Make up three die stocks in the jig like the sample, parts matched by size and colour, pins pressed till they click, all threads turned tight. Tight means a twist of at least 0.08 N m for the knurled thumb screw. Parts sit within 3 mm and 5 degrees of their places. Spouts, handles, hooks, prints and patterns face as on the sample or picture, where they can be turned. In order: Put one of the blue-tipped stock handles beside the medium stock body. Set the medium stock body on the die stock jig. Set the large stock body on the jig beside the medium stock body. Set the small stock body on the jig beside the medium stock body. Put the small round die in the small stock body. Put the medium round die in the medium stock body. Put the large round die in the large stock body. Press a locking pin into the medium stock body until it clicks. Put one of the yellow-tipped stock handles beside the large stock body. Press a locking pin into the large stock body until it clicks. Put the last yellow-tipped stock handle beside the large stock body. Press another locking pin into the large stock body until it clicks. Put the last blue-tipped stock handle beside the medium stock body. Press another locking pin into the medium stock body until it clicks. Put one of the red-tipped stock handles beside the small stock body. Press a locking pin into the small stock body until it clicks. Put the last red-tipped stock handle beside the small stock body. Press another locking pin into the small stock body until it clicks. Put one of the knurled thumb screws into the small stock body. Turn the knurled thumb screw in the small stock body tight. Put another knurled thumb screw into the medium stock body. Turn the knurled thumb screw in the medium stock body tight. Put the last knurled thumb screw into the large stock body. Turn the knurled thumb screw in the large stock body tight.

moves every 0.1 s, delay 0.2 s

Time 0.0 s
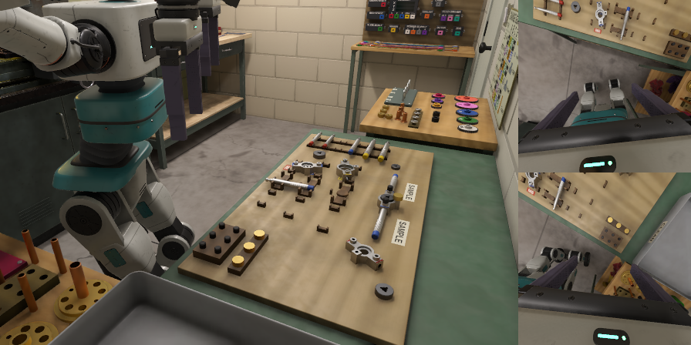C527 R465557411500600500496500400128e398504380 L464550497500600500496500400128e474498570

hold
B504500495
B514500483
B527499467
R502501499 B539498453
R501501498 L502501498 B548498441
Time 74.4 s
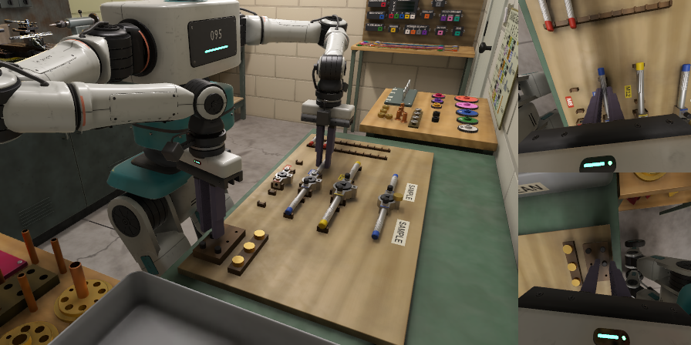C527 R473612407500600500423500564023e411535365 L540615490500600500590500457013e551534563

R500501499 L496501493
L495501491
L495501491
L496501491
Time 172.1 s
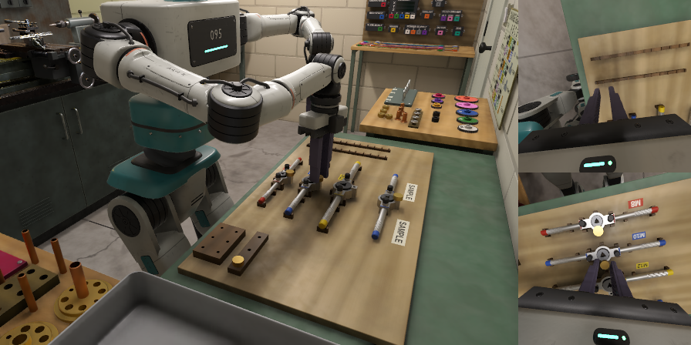C527 R533609461500600500543500590026e486548402 L538605530500600500591500458021e531530604

R500500500500440500500
R501500500500440500500
R500500500500440500500
R500500500501441500500
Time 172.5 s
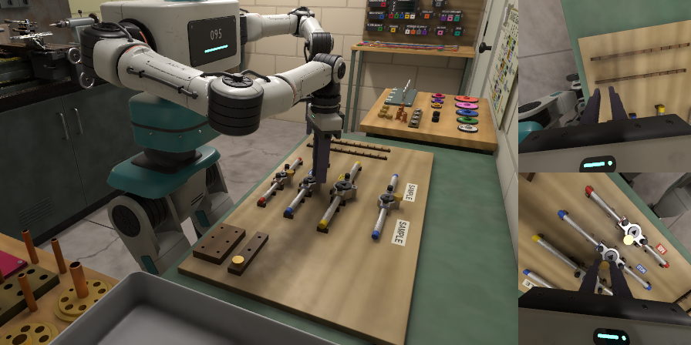C527 R533609461500600500465500594026e487544402 L538605530500600500591500458021e531530604

R500500500500441500500
R500500500500440500500
R500500501500440500500
R500500500500440500500
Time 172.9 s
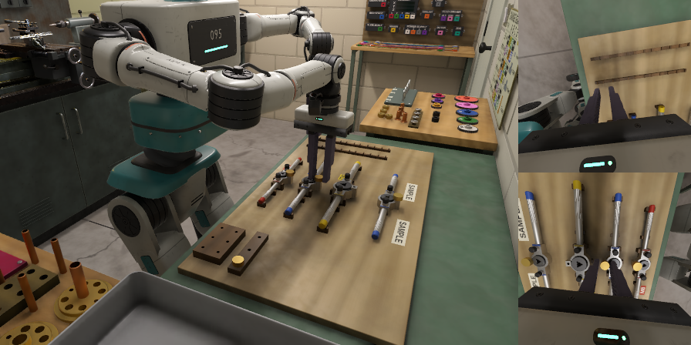C527 R533609461500600500405500532026e487542402 L538605530500600500591500458021e531530604

R500500500500440501500
R500499500500441501500
R500500500500441500500
R500500500500440500500
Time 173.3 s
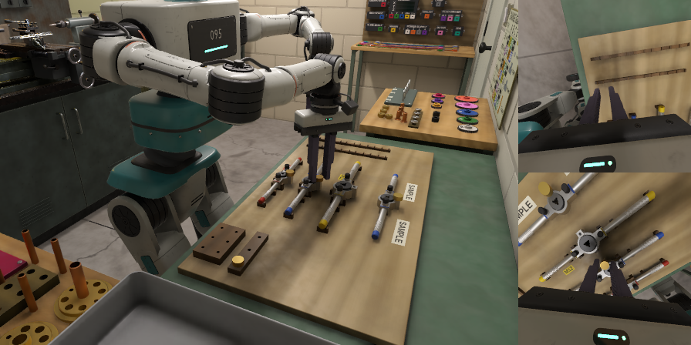C527 R533609461500600500416500446026e487540402 L538605530500600500591500458021e531530604

R500500500500440500500
R500500500500440500500
R500500499500441500500
R500500500500447500500
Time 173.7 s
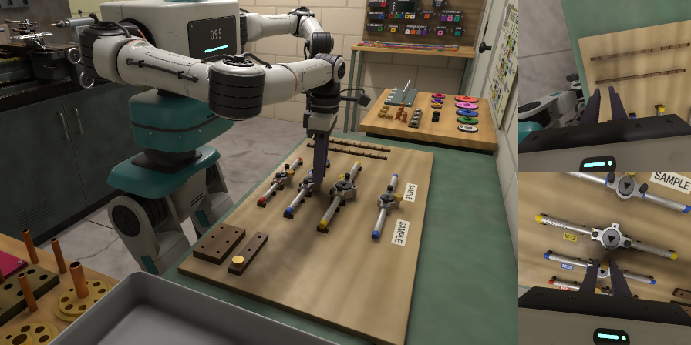C527 R533609461500600500502500400026e487538401 L538605530500600500591500458021e531530604

R500500500500455500474
R500500500500470500500
R500500500500484500500
hold
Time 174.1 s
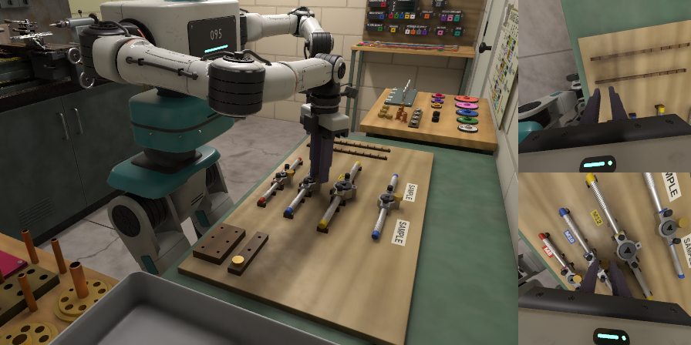C527 R533609461500600500553500416023e487537401 L538605530500600500591500458021e531530604

R500500500500498500500
hold
hold
hold
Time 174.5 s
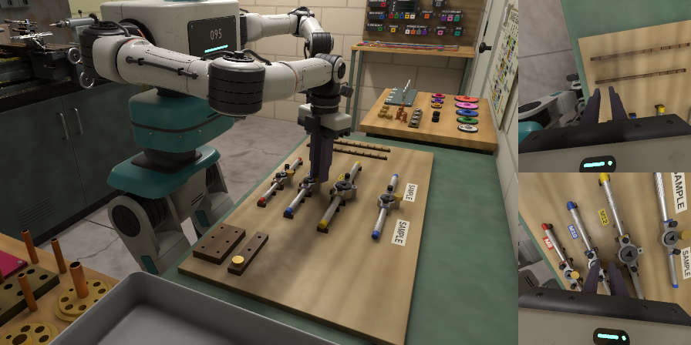C527 R533609461500600500559500419021e487537401 L538605530500600500591500458021e531530604

hold
R500500500500519500500
R500500500500539500500
R500500500500550500500
R500500500500556500500
R500500500500559500500
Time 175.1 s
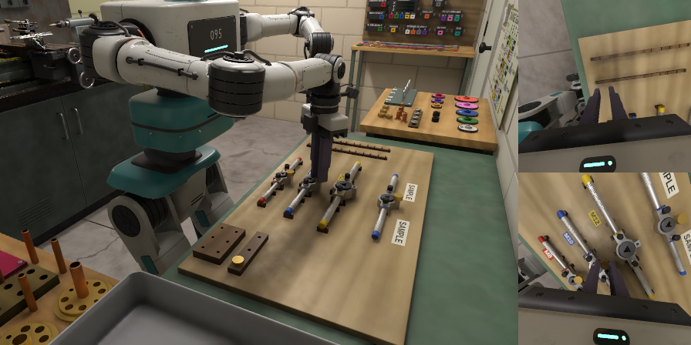C527 R533609461500600500524500403021e487537401 L538605530500600500591500458021e531530604

R500500500500559500500
R500500500500559500500
R500500500500559500500
R500500500500560500500e499508500
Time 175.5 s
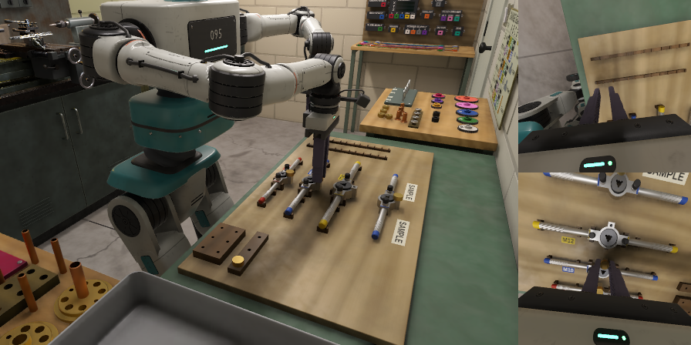C527 R533609461500600500441500419021e487539402 L538605530500600500591500458021e531530604

R500500500500560500500
R500500500500559500500
R500500500500559499500
R500500500500560499500
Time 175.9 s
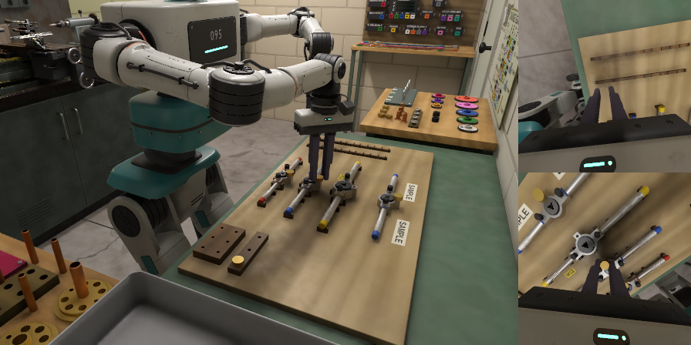C527 R533609461500600500400500506021e487542402 L538605530500600500591500458021e531530604

R500500500500560500500
R500500500500559500500
R500500500500559500500
R500500500500559500500
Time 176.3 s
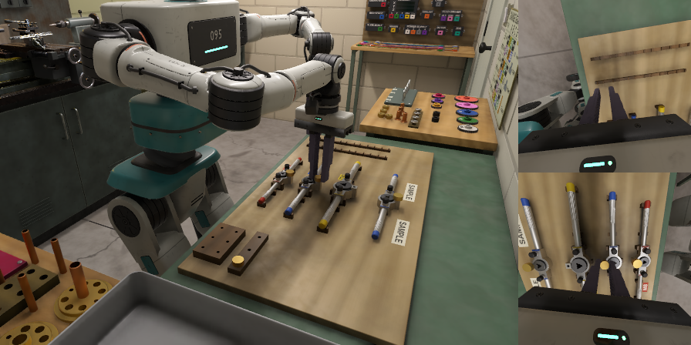C527 R533609461500600500443500582021e487544402 L538605530500600500591500458021e531530604

R500500500500559500500
R500500500499560500500
R500500500499560500500
R500500500500559500500
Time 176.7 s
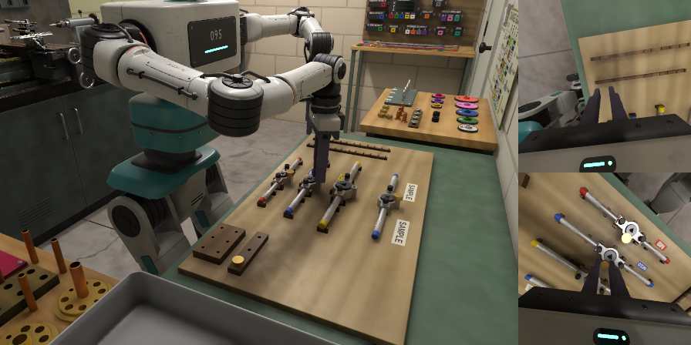C527 R533609461500600501517500599021e486546402 L538605530500600500591500458021e531530604

R500500500500558500500
R500500500499553500500
R500500500499547500500
R500500500500534500500e499507502
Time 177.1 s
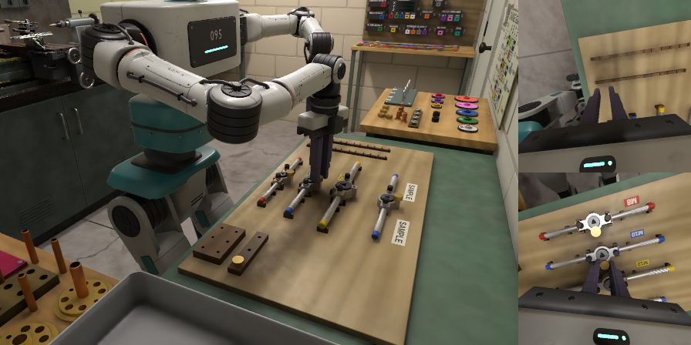C527 R533609461500600500590500543021e486549403 L538605530500600500591500458021e531530604

R500500500500521500500
R500500500500510500500
hold
hold
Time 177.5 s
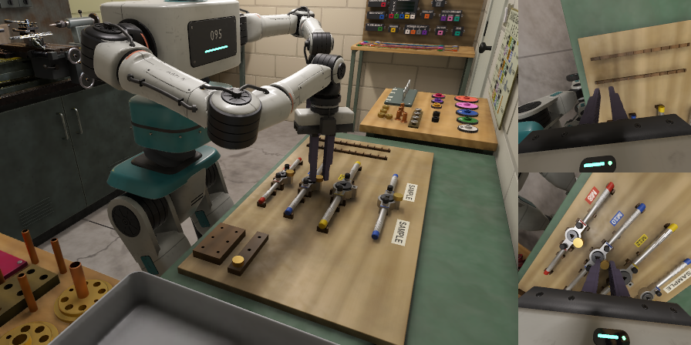C527 R533609461500600500600500510021e486551403 L538605530500600500591500458021e531530604

R500499500500500500510
R500498500500500500506
hold
hold
hold
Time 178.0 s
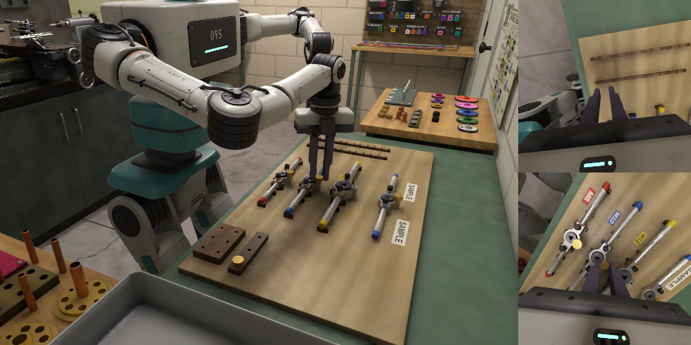C527 R533609461500600500600500509030e486551403 L538605530500600500591500458021e531530604

hold
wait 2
R500494500
R499488499500500500507
R497487495500495500500
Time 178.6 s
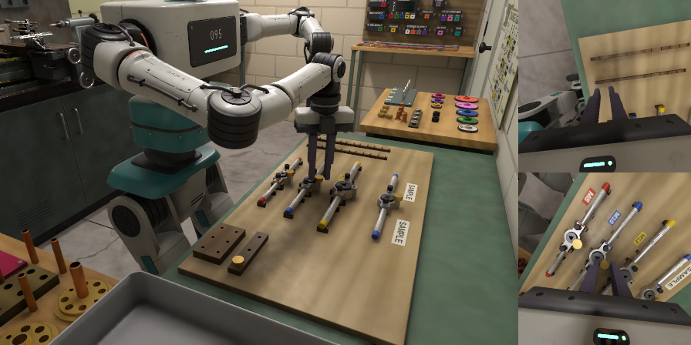C527 R533608461500600500600500509026e486550403 L538605530500600500591500458021e531530604

R493490488500489500500
R485495477500478500500
R477499465500468500500
R471500456500460501500
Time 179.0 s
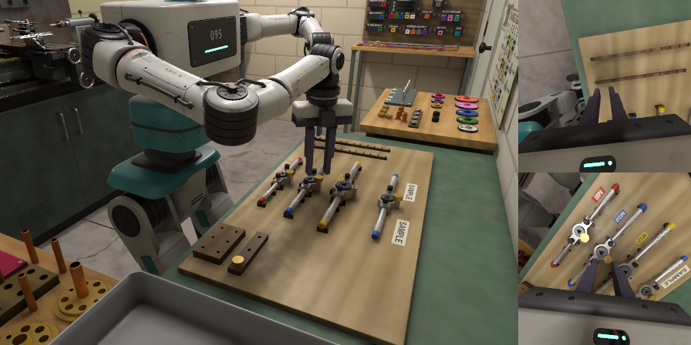C527 R528604454501600500594500533033e483548398 L538605530500600500591500458021e531530604

R468500451500455501500
R467500450500453501500
R466500450500452501500
R467500449500452501500
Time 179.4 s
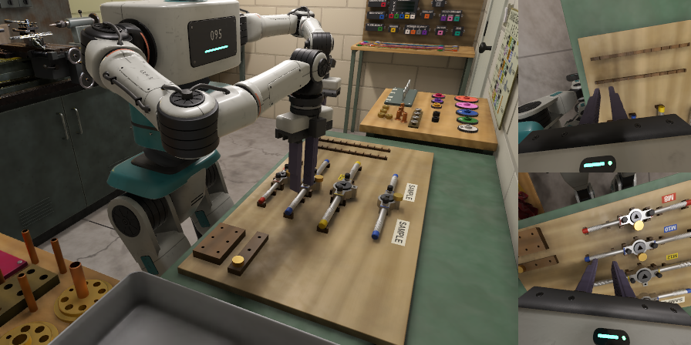C527 R516604435500600500561500579033e466546380 L538605530500600500591500458021e531530604

R467500449500452501500
R466500449500451500500
R466501449500451500500
R467502450499453501500
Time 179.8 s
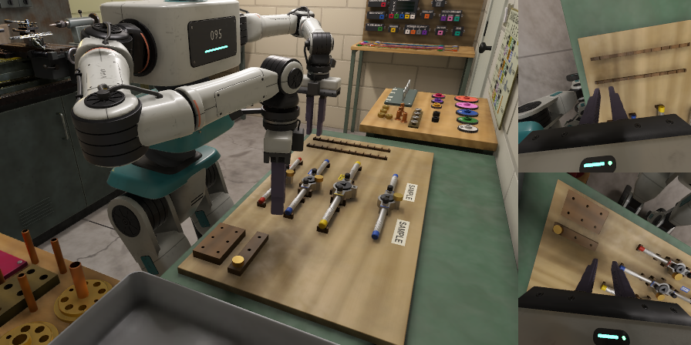C527 R502604412501600501493499600033e441543368 L538605530500600500591500458021e531530604

R470503453499456501500
R475506462500463500500
R481510472500473500500
R489511484499484501500
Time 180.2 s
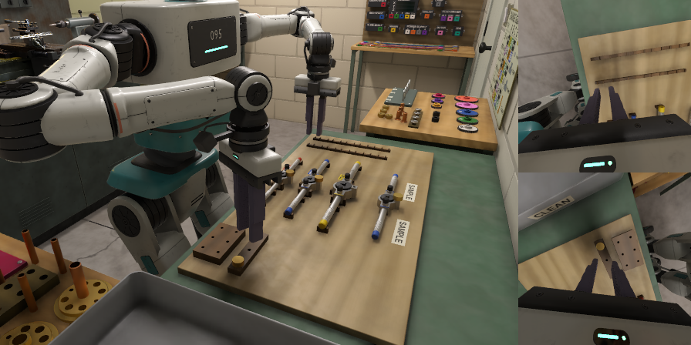C527 R490605392501600501434500575033e419539365 L538605530500600500591500458021e531530604

R496510493499493501500
R499508498
R500505499500499500500
hold
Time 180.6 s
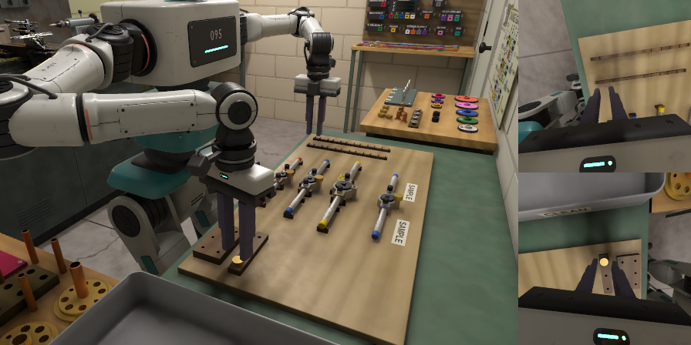C527 R487609388500600500424500565033e415539365 L538605530500600500591500458021e531530604

hold
hold
R500504501
R500508501
R500509500
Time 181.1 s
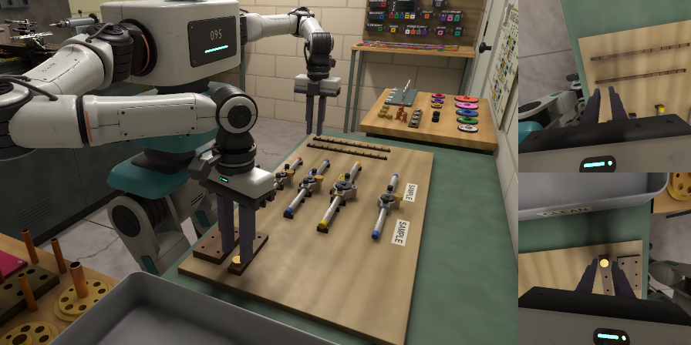C527 R487611388500600500423500564033e415539365 L538605530500600500591500458021e531530604

R501508500500500500479
R501505500
R500503500
hold
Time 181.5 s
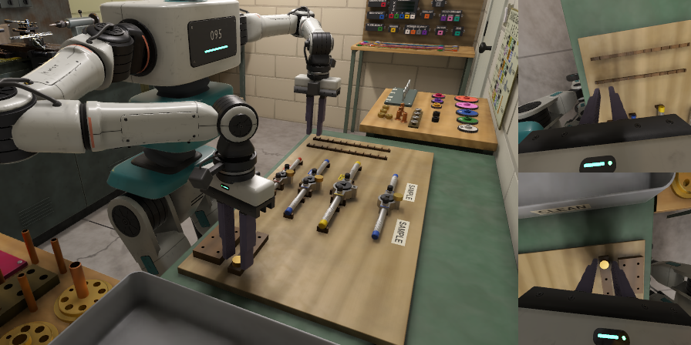C527 R487614388500600500423500564033e416540365 L538605530500600500591500458021e531530604

hold
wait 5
R499500499
hold
R499500500
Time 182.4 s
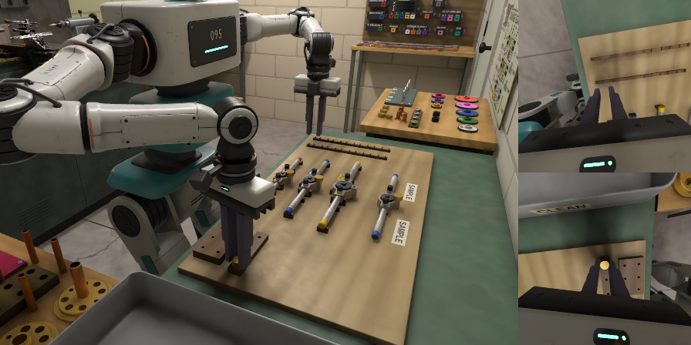C527 R487614388500600500423500564021e415540365 L538605530500600500591500458021e531530604

hold
hold
R499492500
R500484501
R504476505500495500500
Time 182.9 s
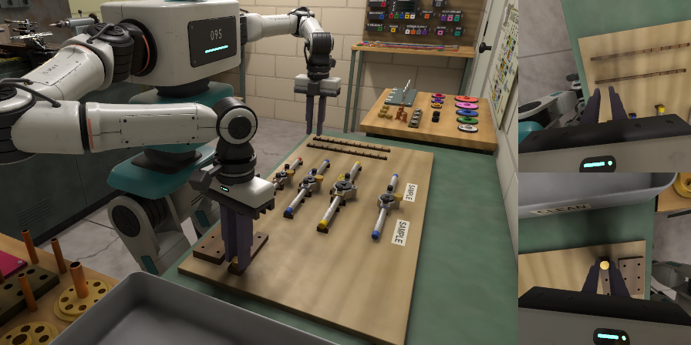C527 R487613388500600500423500564021e415540365 L538605530500600500591500458021e531530604

R511473511500487500500
R522476520500476500500
R532483529500465500500e544498500
R541490537500456500500
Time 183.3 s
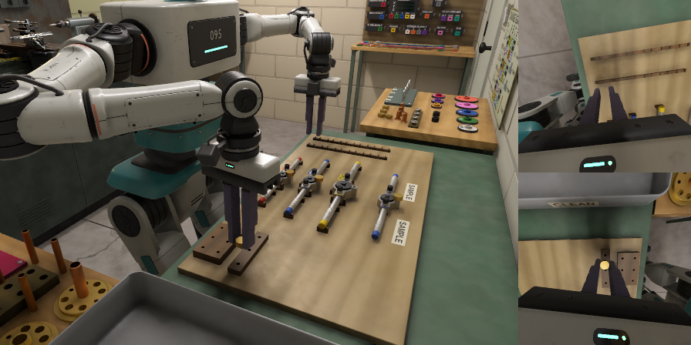C527 R491603393500600500412500548021e422539365 L538605530500600500591500458021e531530604

R546496541500450500500
R547499543500448500500
R547500544500448499500
R546500544501448499500
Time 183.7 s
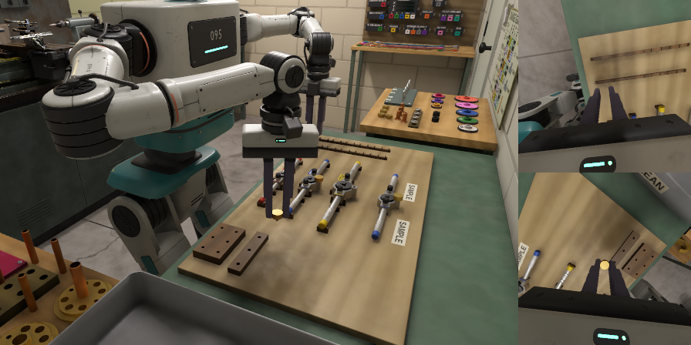C527 R513600413499600500405499468021e448540370 L538605530500600500591500458021e531530604

R547500544501447499500
R547500544500447499500
R547500543500448499500
R547500542500448499500
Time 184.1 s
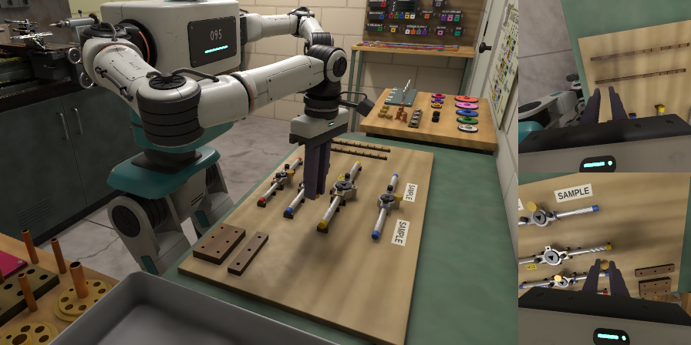C527 R532600432499600500456499410021e472540384 L538605530500600500591500458021e531530604

R545502541501450499500
R537505535501459499500
R528508526500469498500
R518509515500480498500
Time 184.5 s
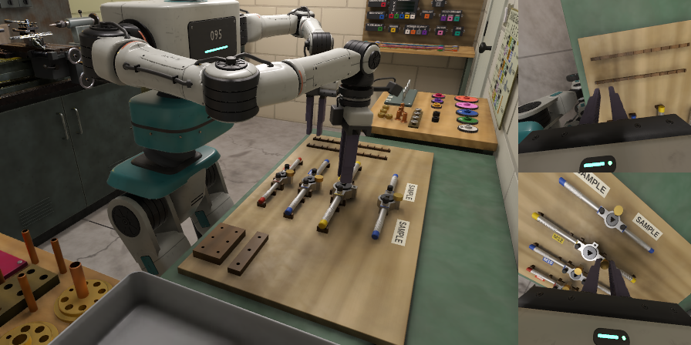C527 R548601448498600500517500401021e488538403 L538605530500600500591500458021e531530604

R509509506500490499500
R503507501
R501504500
hold
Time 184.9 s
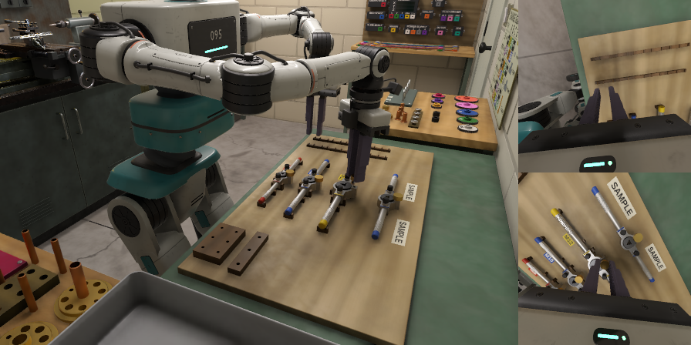C527 R553605452500600500536500407021e491539409 L538605530500600500591500458021e531530604

hold
hold
R499502500
R499504500
R500506500
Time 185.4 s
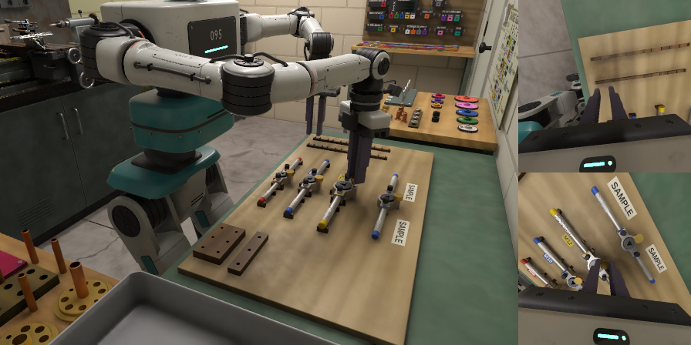C527 R553605452500600500535500406021e491539409 L538605530500600500591500458021e531530604

R500506500
R500505500
R500504500
hold
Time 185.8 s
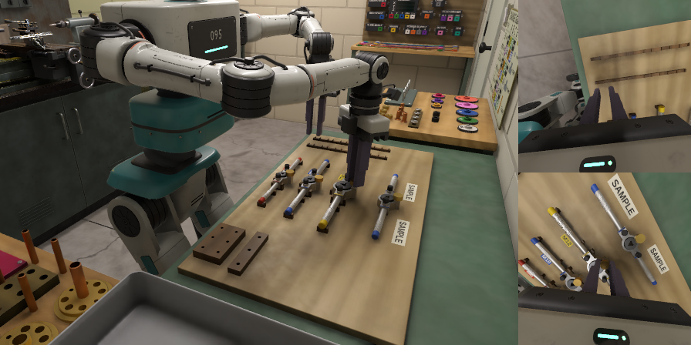C527 R553608452500600500535500406021e491540409 L538605530500600500591500458021e531530604

hold
R500501500500517500500
R500501500500536500500
R500501500500547500500
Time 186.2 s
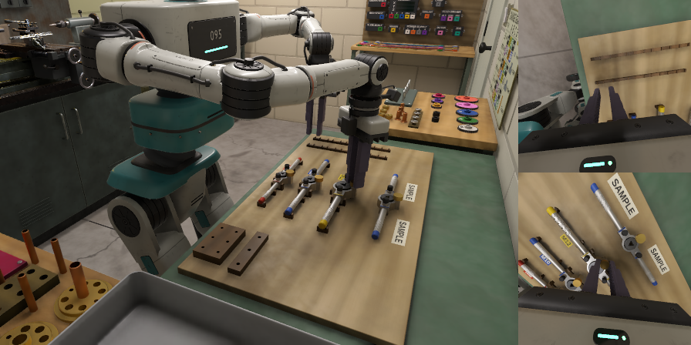C527 R553608452500600500518500402021e491541409 L538605530500600500591500458021e531530604

R500501500500553500500
R500501500500556500500
R500501500500556500500
R500501499500556500500
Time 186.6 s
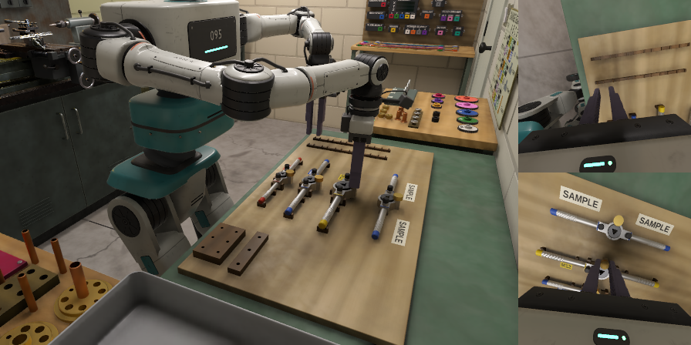C527 R553608452500600500443500418021e491542410 L538605530500600500591500458021e531530604

R500501499500556499500
R500501499500556499500
R500501499500556500500e499507501
R500501499500556500500
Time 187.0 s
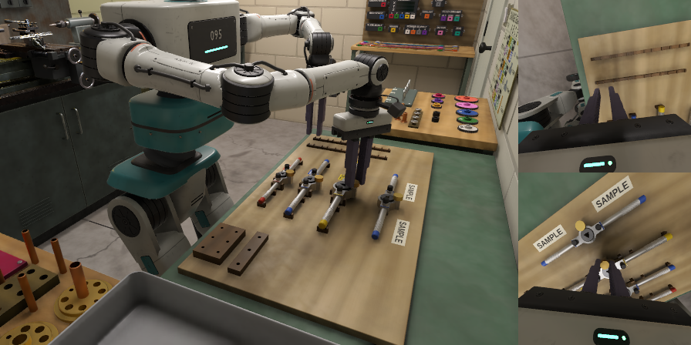C527 R553608452500600500403500477021e491543410 L538605530500600500591500458021e531530604

R499501499500556500500
R499501499500556500500
R499501499500556500500
R499501499500556500500
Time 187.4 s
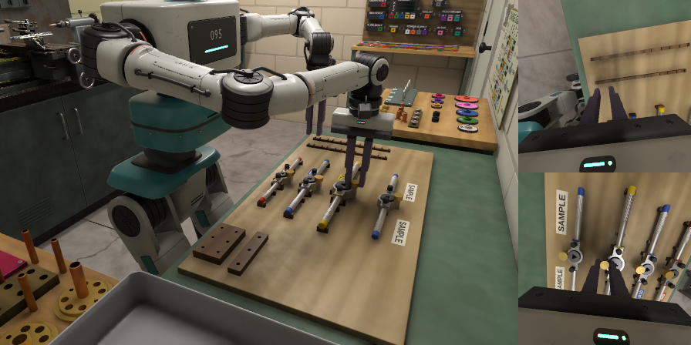C527 R553608452500600500425500566021e491545410 L538605530500600500591500458021e531530604

R499500500500556500500
R499500500500556500500e499508502
R499500500500556501500
R499500500500556501500
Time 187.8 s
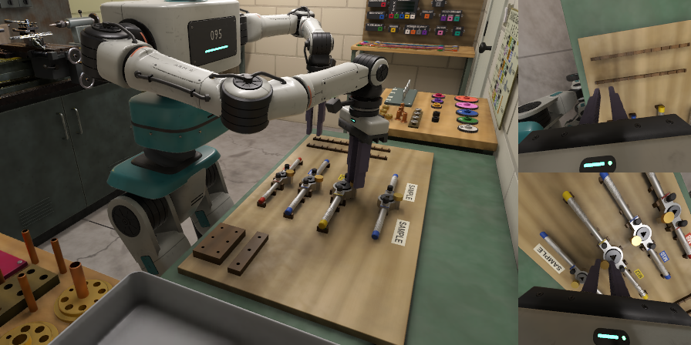C527 R553608452501600500499500600021e490548410 L538605530500600500591500458021e531530604

R499500500500555500500
R499500500500555500500
R499500500500556500500
R499500500500556500500e500510505
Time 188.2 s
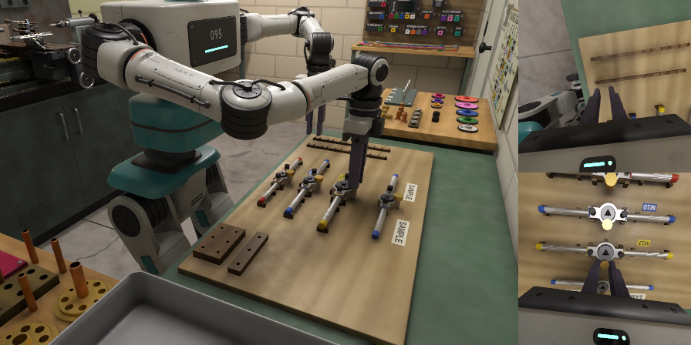C527 R553608452500600500566500575021e490550411 L538605530500600500591500458021e531530604

R499500500500556500500
R499500501500556501500
R499500501500555501500
R499500501500550500500
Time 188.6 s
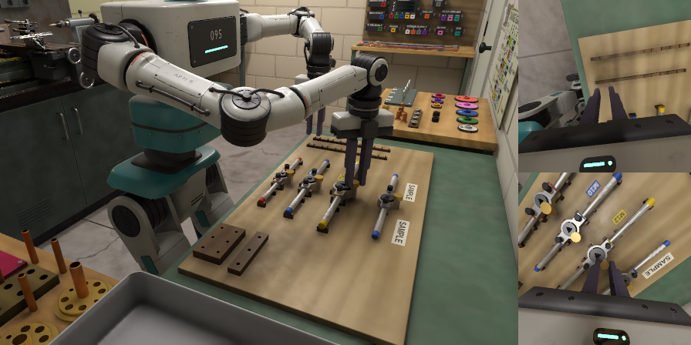C527 R553608452500600500600500500021e490554413 L538605530500600500591500458021e531530604

R499500500500542500510
R500500500500528500506
R500500500500515500500
R500500500500506500500
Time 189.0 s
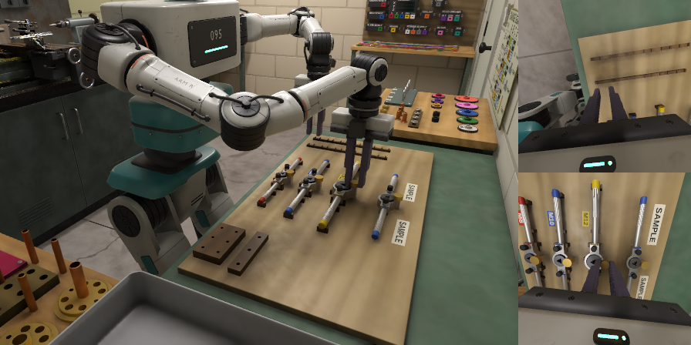C527 R553608452500600500582500443021e490556415 L538605530500600500591500458021e531530604

hold
hold
R500500500500500500500
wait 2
R500500500500481500500
R500500500500462500500
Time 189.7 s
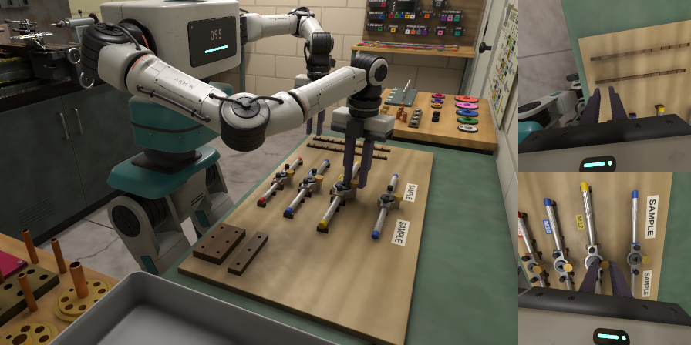C527 R553608452500600500578500438027e489557415 L538605530500600500591500458021e531530604

R500500500500450500500
R500500501500443500500
R500500500500441501500
R500500500500441501500e501493498
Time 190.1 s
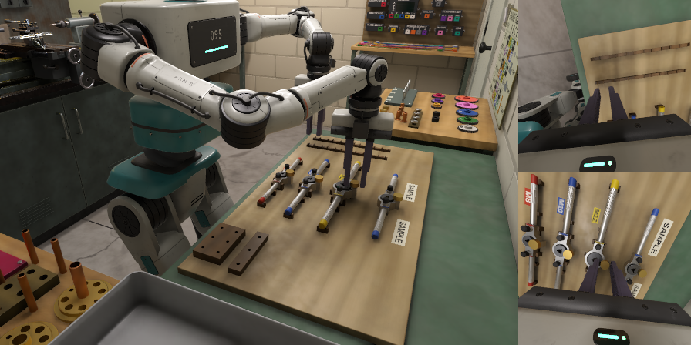C527 R553608452500600500600500492027e490553413 L538605530500600500591500458021e531530604

R500500500500440500500
R500500500501440500500
R500500499501440500500
R500500499500440500500
